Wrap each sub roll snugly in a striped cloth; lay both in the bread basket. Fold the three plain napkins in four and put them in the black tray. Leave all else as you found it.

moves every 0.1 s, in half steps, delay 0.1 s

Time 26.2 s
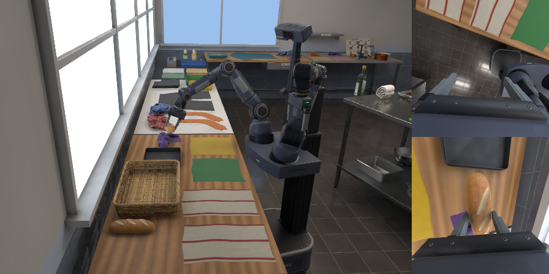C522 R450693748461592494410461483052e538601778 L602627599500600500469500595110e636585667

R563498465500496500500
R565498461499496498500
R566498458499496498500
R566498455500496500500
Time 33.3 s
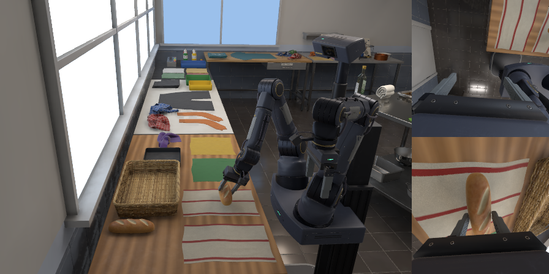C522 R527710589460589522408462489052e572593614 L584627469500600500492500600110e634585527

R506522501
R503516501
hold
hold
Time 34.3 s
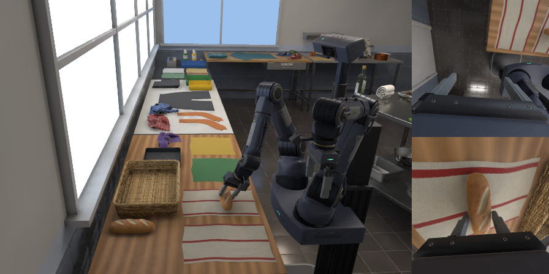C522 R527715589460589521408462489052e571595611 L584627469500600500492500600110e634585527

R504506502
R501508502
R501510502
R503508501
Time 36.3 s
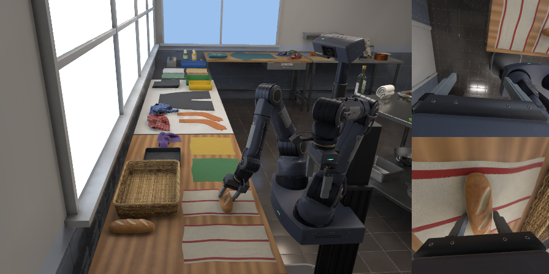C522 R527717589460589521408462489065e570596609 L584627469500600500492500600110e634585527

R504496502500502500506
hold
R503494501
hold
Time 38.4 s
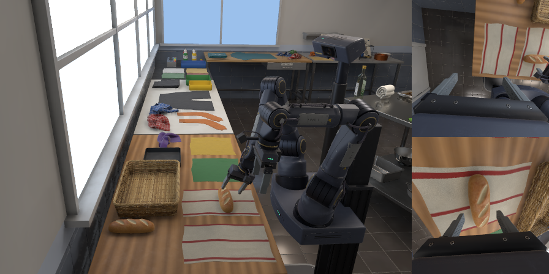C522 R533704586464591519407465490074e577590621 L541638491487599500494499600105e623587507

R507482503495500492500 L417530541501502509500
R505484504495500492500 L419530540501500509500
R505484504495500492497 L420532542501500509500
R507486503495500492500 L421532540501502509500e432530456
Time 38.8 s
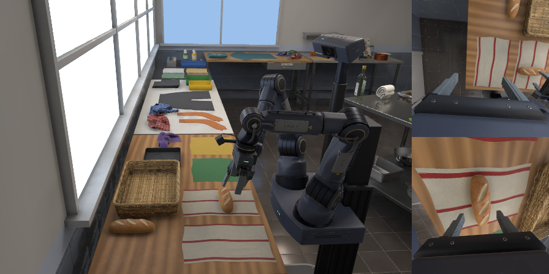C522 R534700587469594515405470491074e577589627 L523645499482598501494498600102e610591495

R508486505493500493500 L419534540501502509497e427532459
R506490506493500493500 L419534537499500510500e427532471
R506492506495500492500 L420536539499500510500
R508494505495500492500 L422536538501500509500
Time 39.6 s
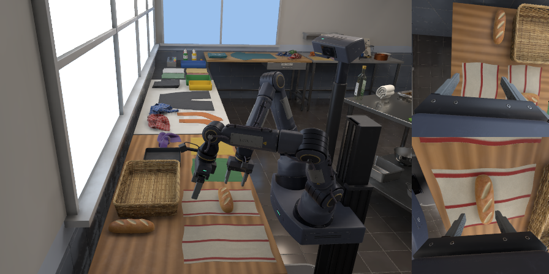C522 R536697589481598508402481493065e578589636 L488661514470596502496496600096e578605489

R512500519497500492497 L424538534499502510497
R514500522496500493500 L426540533501500509500e436544515
R515498524496500493497 L428542532502500511497
R515500528497498492500 L425546531500500512500
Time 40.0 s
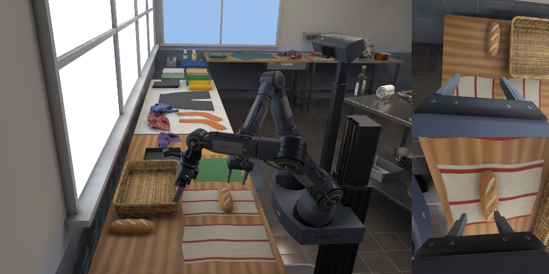C522 R539698593486599505401487493059e580589640 L471670521465593503496496600090e564614493

R517500530497498492497 L427546530500500512500
R518500531496500490500 L427550530502500511500
R520502535496500490497 L427554527502500511495
R518502536497500492500 L427556527500500512500
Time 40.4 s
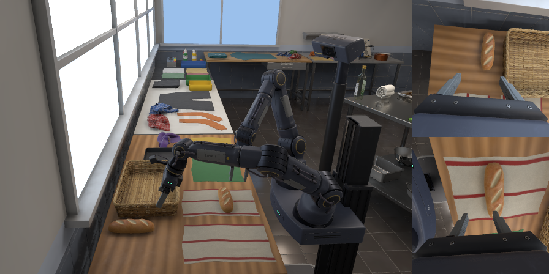C522 R542698599493600503401493493053e582588646 L455681528458591504497494600085e552624499

R518502536497500492497 L429556526500500512500
R517502534497498492500 L437550524501502509500
R515502531498498494497 L448544519500502507497
R512500523500500496500 L461532513500500507500
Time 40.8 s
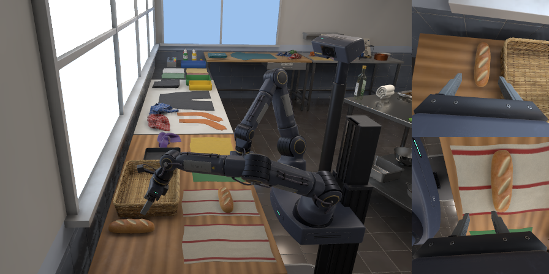C522 R545698606498600500400498492047e586588650 L440693533452588505498494600082e542636508

R511500517499500498497 L472522508
R507500507499500498500 L486510504500500504500
R504500502500500500497
R502498499500500500500
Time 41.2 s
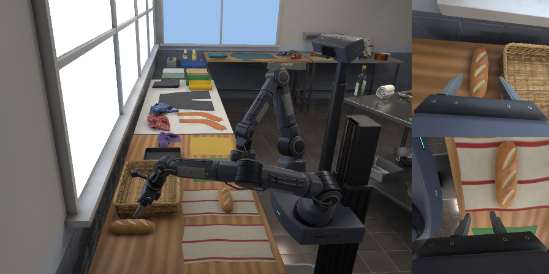C522 R547699609500600500400500492041e587588652 L435698535450586505498494600082e540640511

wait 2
R501500502
hold
L503496501
L504494502
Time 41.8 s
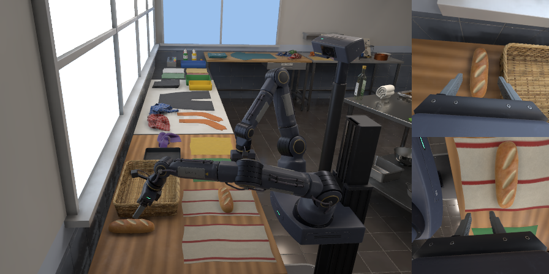C522 R546699609500600500400500492041e587588652 L435698535449586505498494600082e540640510

hold
hold
hold
L502504499
L502512499
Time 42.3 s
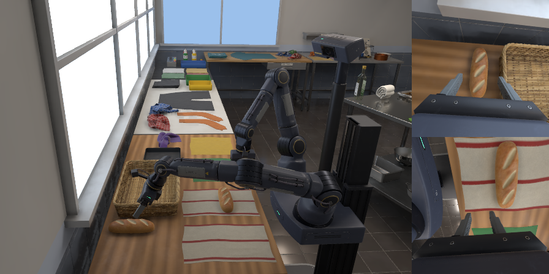C522 R546699609500600500400500492041e587588652 L435697535449586505498494600082e540640511

L502520499497498499500e494518502
L500526500496498500497
L499532503496498500500
L498536501494500499500
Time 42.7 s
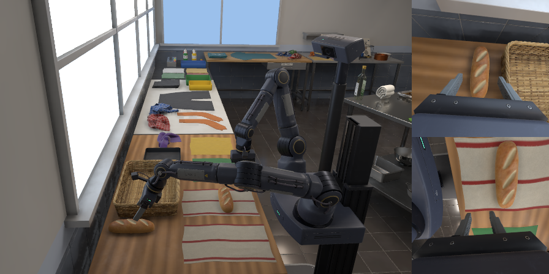C522 R546699609500600500400500492041e587588652 L435702535449586502497496600082e539643511

L497536502
L496536500497498499500
L493536500
L488534500
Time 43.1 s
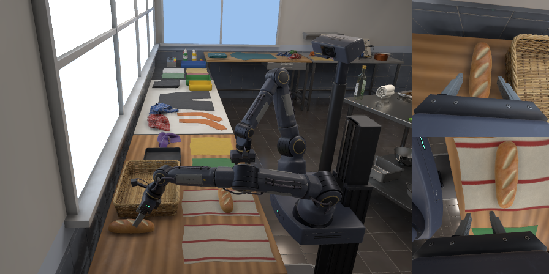C522 R546699609500600500400500492041e587588652 L433710535450587500496498600079e537648514

L487532501
L487526501
L491518501
L494512502
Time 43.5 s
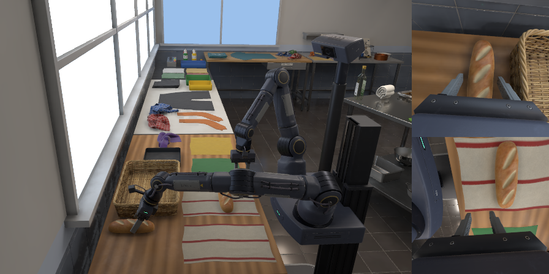C522 R546699609500600500400500492041e588588652 L430717535450587500496498600079e535654518

hold
hold
hold
hold
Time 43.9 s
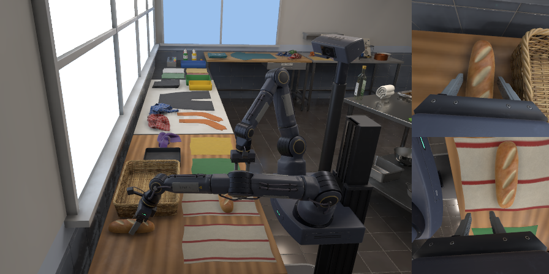C522 R546699609500600500400500492041e588588652 L429718535450587500496498600079e534656518

L502498499
L499502498
L500504500
L498504501
L497504499498502501500
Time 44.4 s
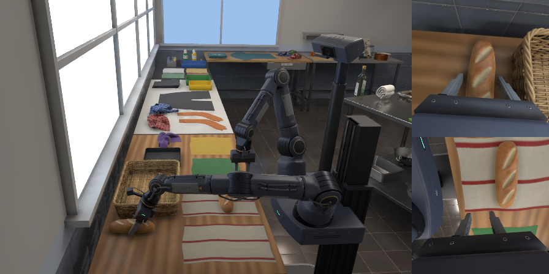C522 R546699609500600500400500492041e587588652 L429719535450587499496499600079e534657520

L497506499
L500504500
hold
L502498499
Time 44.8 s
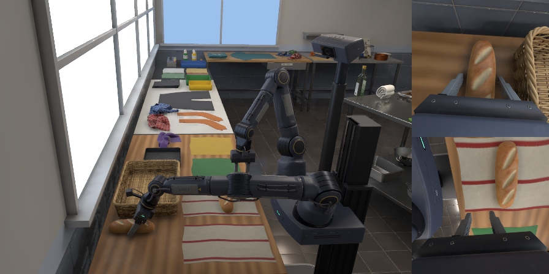C522 R546699609500600500400500492041e587588652 L428720535450587499497499600079e534659521

hold
hold
L503498501500500500497
hold
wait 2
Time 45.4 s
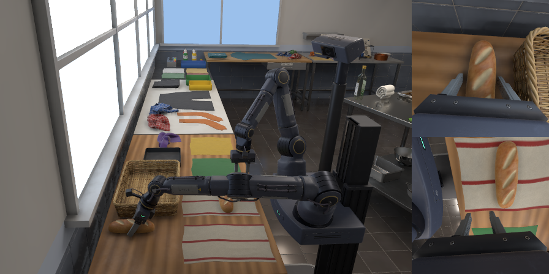C522 R546699609500600500400500492041e588588652 L428720535450587499497499600076e534659521

L503498501500500500497
hold
L503498501500500500497
hold
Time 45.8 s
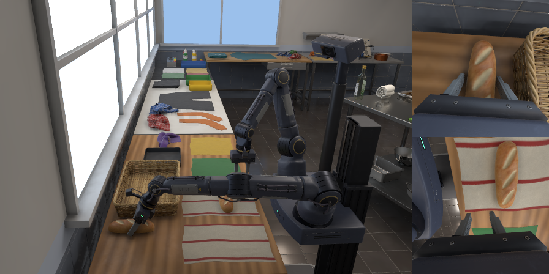C522 R546699609500600500400500492041e588588652 L428720535450587499497499600070e534659521

L504498500501500502497
hold
L503498498500500500497
L502498499
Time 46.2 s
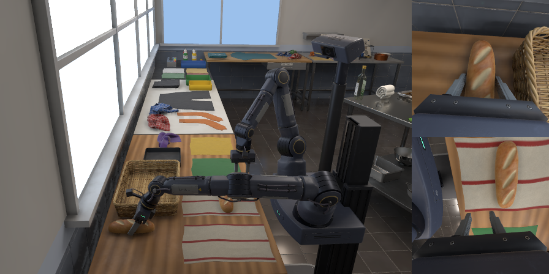C522 R546699609500600500400500492041e588588652 L428720535450586500497499600067e534658520

hold
L503498501500500500497
hold
hold
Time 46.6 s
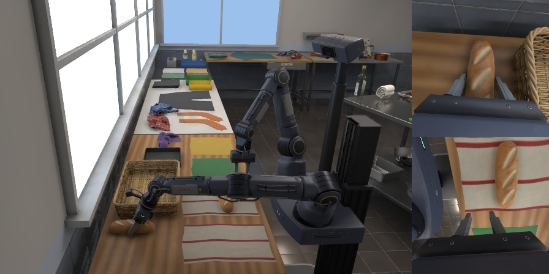C522 R546699609500600500400500492041e587588652 L428720535450587500497499600064e534659521

L503498501500500500497
hold
hold
L503498501500500500497
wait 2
L504496500501500502497
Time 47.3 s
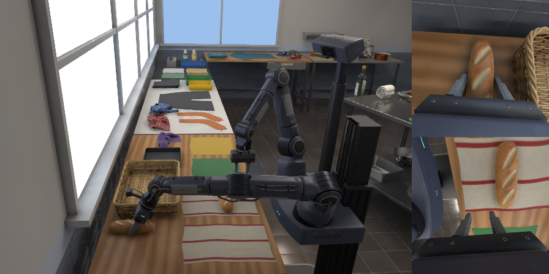C522 R546699609500600500400500492041e588588652 L428720535450587499497499600061e534659521

L503488498
L504476495
L510464494
L516456492500502500497
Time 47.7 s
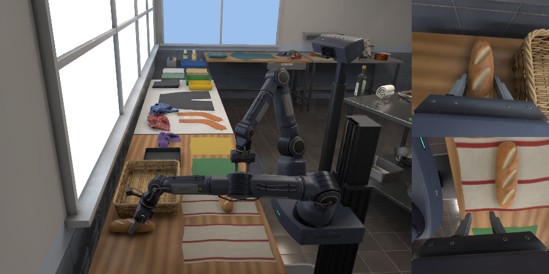C522 R546699609500600500400500492041e588588652 L428717535450586500497499600059e534655519

L526454486500506500500
L537458479500512500500
L548462474500514500500
L557466471500516500500e537452424
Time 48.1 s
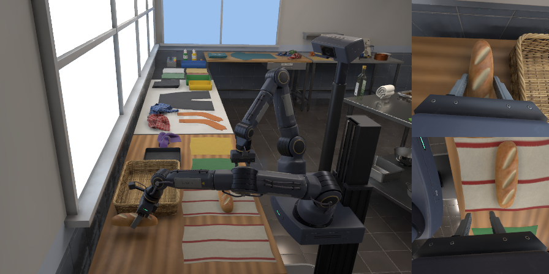C522 R546699609500600500400500492041e588588652 L434709531450586503503499600058e539644508

L563470469500516500497
L566476470500516500500
L564484478500516500500
L563490484500518500500
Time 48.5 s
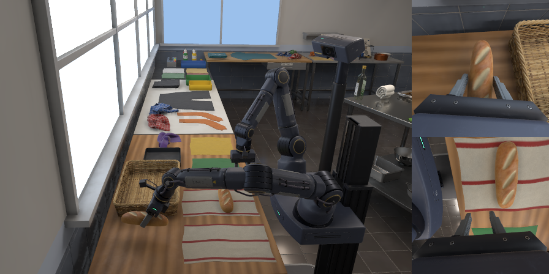C522 R546699609500600500400500492041e587588652 L447704525450586508515499599057e550634493

L561496487499524498500
L559498489500528500500
L558500491502530499500
L561498492502530499500e540504451
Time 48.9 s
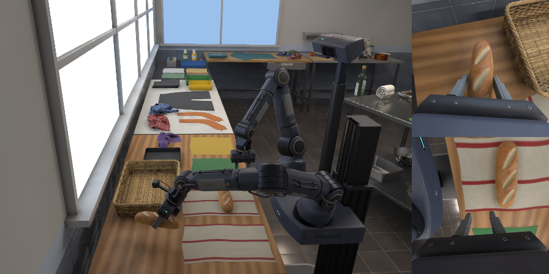C522 R546699609500600500400500492041e587588652 L460703522452586517532499595057e559631483

L561498495500530500500e539506454
L562498494500530500500e539506456
L562498494500530500500
L564500493500530500500
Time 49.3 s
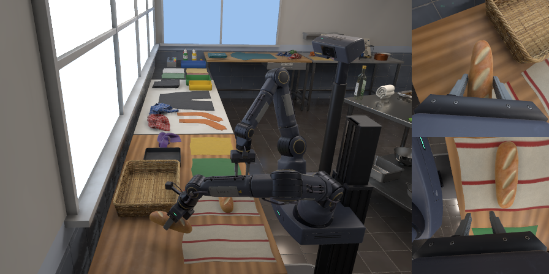C522 R546699609500600500400500492041e587588652 L473703521457586527552499585057e568631473

L565500494500530500500
L566500496499530498500
L566500496500530500500
L566500496500530500500
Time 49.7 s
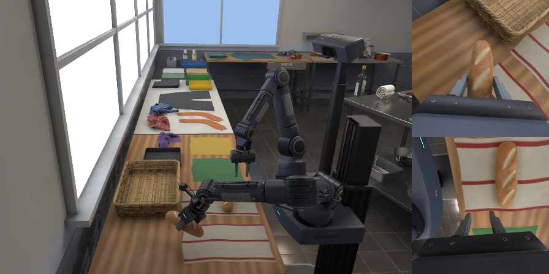C522 R546699609500600500400500492041e587588652 L486703520464587535570500572057e577632466

L566500496500530500500e538514471
L564500500500530500500e533516474
L565502499502530499500e534516476
L564500500500530500500e532512480
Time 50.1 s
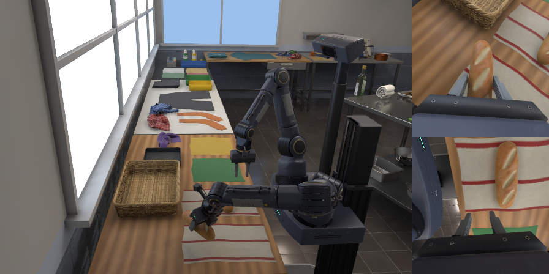C522 R546699609500600500400500492041e587588652 L500704519473586542584500554057e585634461

L563500502500530500500
L562500504499530498500
L563502502499530498500
L562502504500530500500
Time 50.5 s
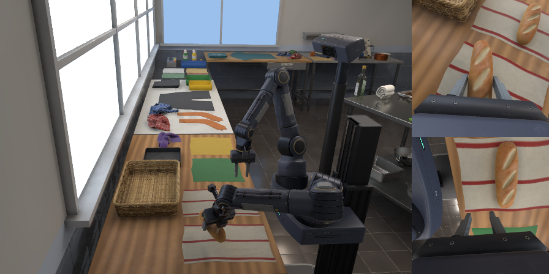C522 R546699609500600500400500492041e587588652 L513704519483587547594500534057e592635457

L563508505500528500500
L558514506500524500500
L550524504500520500500e519518488
L544530505500518500500e513526487
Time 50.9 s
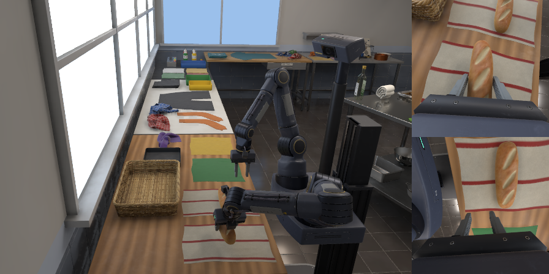C522 R546699609500600500400500492041e587588652 L525707520492587549599500516057e597637455

L534526505500514500500
L525518503500508500500
L513508501
hold
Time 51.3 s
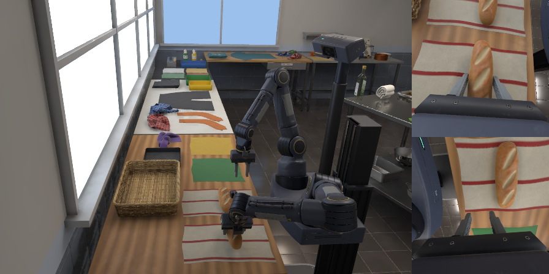C522 R546699609500600500400500492041e587588652 L531712520496587550600500507057e599640454

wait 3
L501498502
L499500503
hold
hold
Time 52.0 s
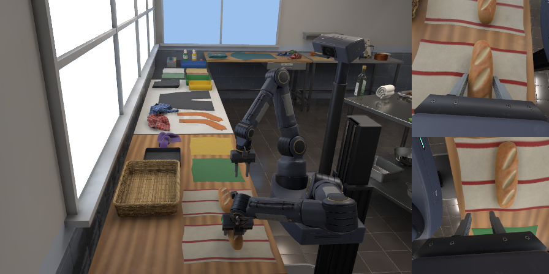C522 R546699609500600500400500492041e587588652 L531712520496587550600500507057e599641454

hold
L503500501500502500500
L503502501
L501508502
L501510502
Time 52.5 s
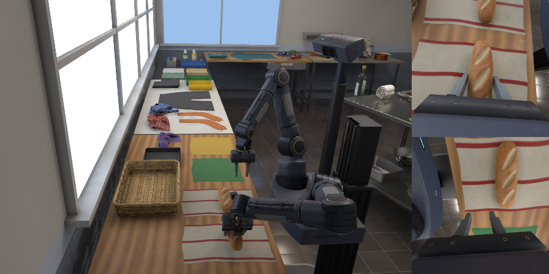C522 R546699609500600500400500492041e587588652 L531713520497587550600500507057e598641453

L503514501
L503514501
L503516501
L500514500
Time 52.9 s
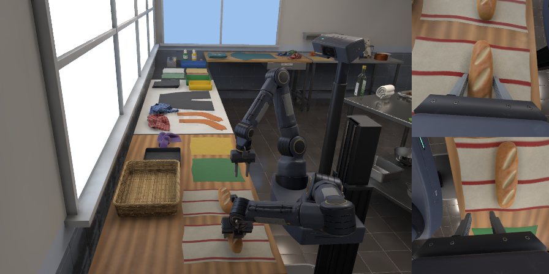C522 R546699609500600500400500492041e587588652 L531717520497586550600500507057e598643453

L500514500
L501512502
L503508501
L503504501
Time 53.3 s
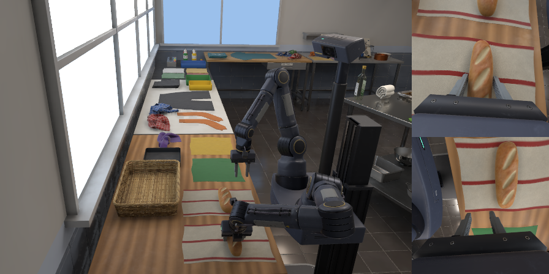C522 R546699609500600500400500492041e587588652 L531720520497587550600500507057e597644453

hold
hold
hold
L501498502500500500509
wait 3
L503498501
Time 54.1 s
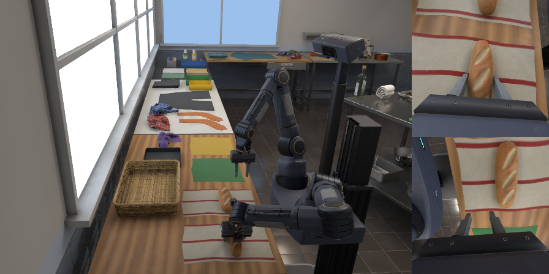C522 R546699609500600500400500492041e587588652 L531720520497586550600500507063e597645453

hold
L503498501500500500512
hold
L501496502
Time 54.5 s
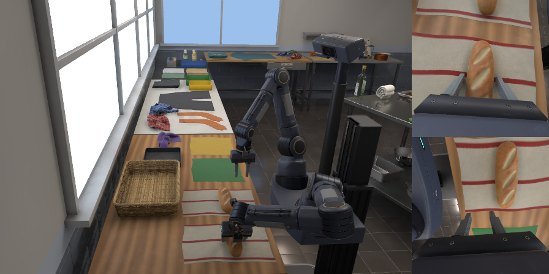C522 R546699609500600500400500492041e587588652 L531720520497586550600500507078e597645453

hold
hold
hold
R503502501 L501484494500500500503
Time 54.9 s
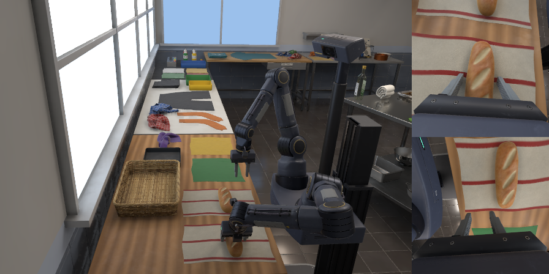C522 R546699609500600500400500492041e587588652 L531720520497586550600500507078e597645453

R503504501 L502470489
R506506501 L502454485
R506510501 L503446486498500501500
R506514501 L504446495493500500500
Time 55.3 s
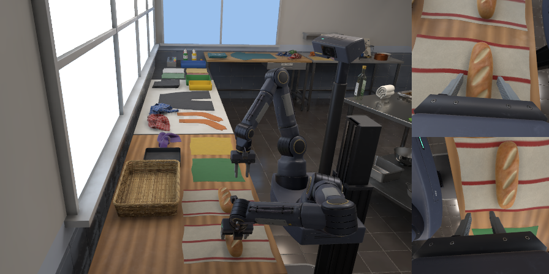C522 R547700609500600500400500492041e586588651 L531713517497586550600500507080e600640454

R506514498 L510450508487500499490e504456517
R506514498 L518456531483500499500
R506514501 L529462553480498498485
R506516501 L538466571478498500500
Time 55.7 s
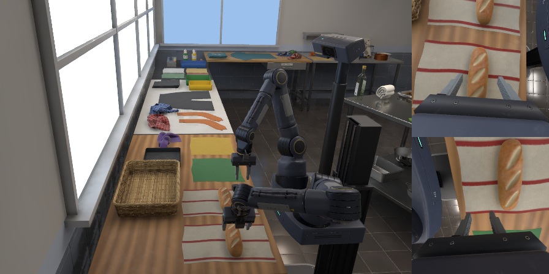C522 R548703609500600500400500492041e584589650 L534703521497591541600500507079e600627459

R507516500 L539474577478500500489
R506516498 L539484580480500498500
R506514498500500500503 L536494575480500498497e453458549
R506514498 L534502576482500497500e444470550
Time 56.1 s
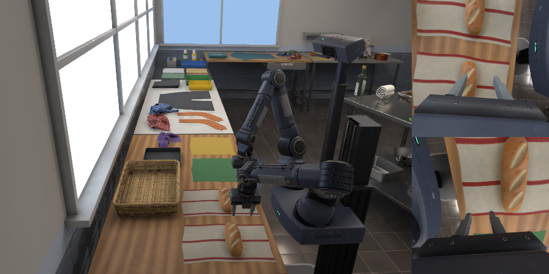C522 R549707608500600500400500492041e581589648 L542699537498596526600500508057e593615470

R507514500 L533506578483500499497e434478554
R507516500 L531510582483500499500
R507516500 L530512581485500498496
R504516500 L528516577486500500500
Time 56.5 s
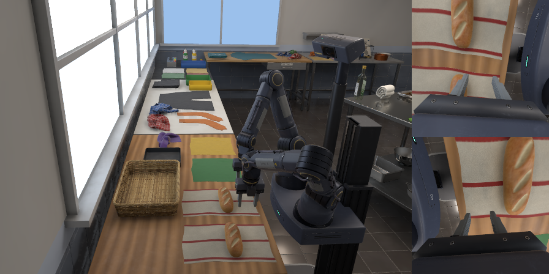C522 R550710608500600500400500492044e579590646 L548700554499599513600500508050e577611483

R506514498 L526520571486500500497
R506514498 L523524559486500500500
R506514498 L517528546487500499500
R506514498 L513540532492500498500e444524550
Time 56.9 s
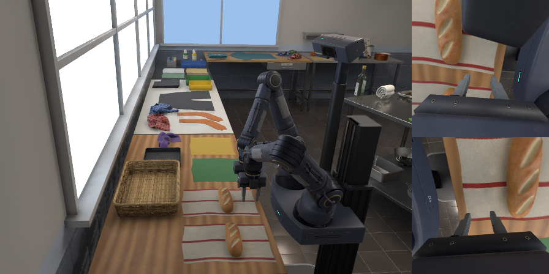C522 R551714608500600500400500492044e576591644 L553705567500600502600500508048e563612499

R506512498 L508548521e453530535
R504508500501502502500 L505544511e469524522
R504504500 L504534507e479518516
R502502499500500500500 L503516505e488510508
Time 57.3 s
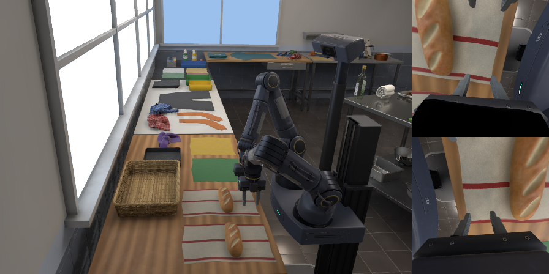C522 R551716608500600500400500493044e574591643 L554715571501600499600499508048e555617505

L503504501e496504500
Le499502498
hold
R503498501
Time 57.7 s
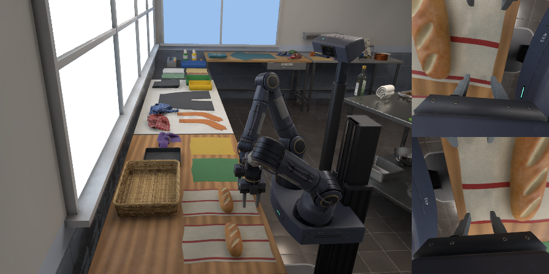C522 R551716608500600500400500493044e574591642 L554716572500600500600500508048e554617505

hold
R503502501 L500502500
R502506499 L500506500
R503510498 L502510499
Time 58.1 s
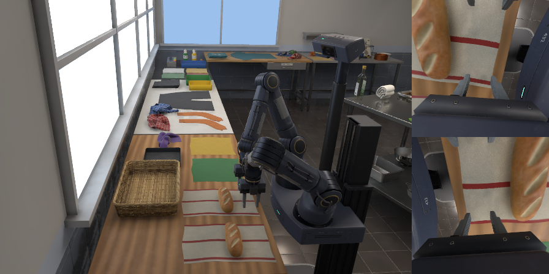C522 R552717608500600500400500493044e573591642 L554717572501600500600499508048e554618505

R504510500 L503512501
R504512500 L503512501501502502500
R503512501 L502512499
R503512501 L502512499
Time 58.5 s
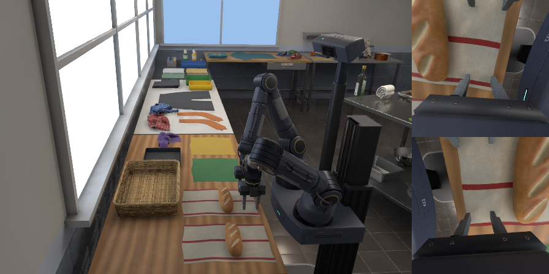C522 R552720608500600500400500493044e571592640 L554720572500600500600500507048e553619506

R503510501 L502512499
R504508500 L501508502
hold
hold
